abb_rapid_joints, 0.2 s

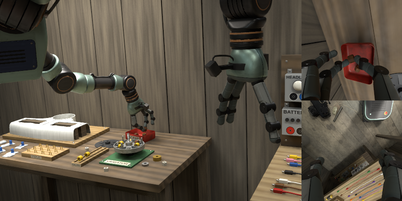R joints -30 130 108 -61 50 108, 447 -431 1121, 0 0 -100, 0 100 0, 126, tips 0 -75 146, 12 74 147, -12 74 147. L joints 27 29 51 27 -61 1, 599 524 863, 34 10 -93, -88 -32 -36, 23, tips 0 14 146, 12 -41 146, -12 -12 147. Torso joints 836. Base. Camera 28 -981 1323, 37 91 -21, 92 -39 -7
T_ROB_R: MoveAbsJ [-29.8,129.8,108.0,-60.7,49.8,108.1], vmax, fine, tool0;
T_ROB_R: g_MoveTo 126.1;
T_ROB_R: Set_thumb [0.0,-74.9,145.6];
T_ROB_R: Set_index [11.5,73.6,146.7];
T_ROB_R: Set_middle [-11.5,73.6,146.7];
T_ROB_L: MoveAbsJ [27.5,29.1,51.0,26.8,-61.5,1.5], vmax, fine, tool0;
T_ROB_L: g_MoveTo 23.4;
T_ROB_L: Set_thumb [0.0,13.8,146.0];
T_ROB_L: Set_index [11.5,-41.1,146.2];
T_ROB_L: Set_middle [-11.5,-12.3,147.1];
Set_torso [836.3];
Set_base [0.0,0.0,0.0];

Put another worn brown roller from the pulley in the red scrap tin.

T_ROB_L: MoveAbsJ [26.3,29.7,52.0,27.5,-61.5,25.2], vmax, fine, tool0;
T_ROB_L: g_MoveTo 8.5;
T_ROB_L: Set_thumb [0.0,10.9,144.9];
T_ROB_L: Set_index [11.5,-41.4,146.3];
T_ROB_L: Set_middle [-11.5,-7.3,145.6];
